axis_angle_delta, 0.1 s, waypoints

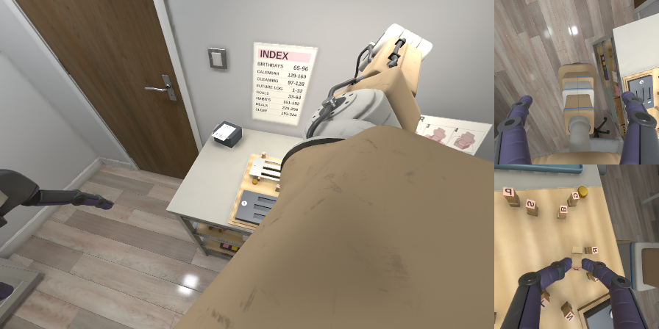R -62 -520 92, -37 31 -88, 5 95 31, 9, tips 0 -13 146, 0 13 146. L 347 -2 409, 0 0 -100, 0 -100 0, 126, tips 0 75 146, 0 -74 147. Base. Head -60 50. Camera 52 -71 698, 32 -56 -77, -87 -50 0

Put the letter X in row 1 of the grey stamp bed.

right position: -0.1 0.0 0.1; rotation: 0.14 -0.80 0.58 35.4; gripper: 0.0; thumb: 0.0 1.2 -0.6; index: 0.0 -1.8 -0.8
left position: 0.1 0.0 0.0; rotation: -0.60 -0.79 -0.09 0.1
base: 0.0 0.0 0.0
head: 0.1 0.0
